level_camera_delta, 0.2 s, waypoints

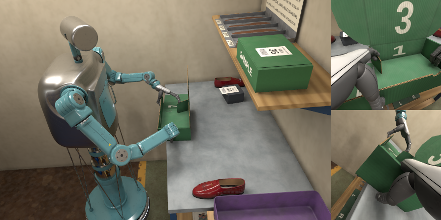R -46 1029 1114, 2 98 17, 8 -17 98, 30, tips 15 24 124, 21 70 126, 4 69 126. L -75 975 1368, -1 77 -64, -100 0 1, 96, tips -16 -7 110, 22 -132 104, 4 -129 108. Base. Camera 1901, -5 60 80, 100 8 0

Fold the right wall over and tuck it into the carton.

R498502497498500501499t500500500i499500499m500500500 L501501500500500501498t500498499i488502500m507503502 B500500500
